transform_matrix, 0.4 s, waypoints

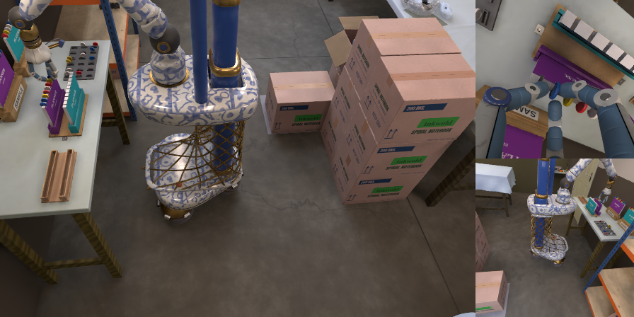R 520 4 922, 0 -1 -100, -2 100 -1, 17, tips 0 -17 145, 12 8 145, -16 9 146. Base. Camera -18 1177 1915, -12 -58 -80, -99 12 6
matrix: -1.000 -0.017 -0.002 0.520 -0.017 1.000 -0.006 0.004 0.002 -0.006 -1.000 0.922; gripper: 0.017; thumb: 0.000 -0.017 0.145; index: 0.012 0.008 0.145; middle: -0.016 0.009 0.146
base: 0.000 0.000 0.000

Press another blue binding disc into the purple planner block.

matrix: -1.000 -0.026 -0.004 0.514 -0.026 1.000 -0.006 -0.012 0.004 -0.006 -1.000 0.940; gripper: 0.002; thumb: 0.000 -0.010 0.143; index: 0.003 0.001 0.140; middle: -0.004 0.002 0.141
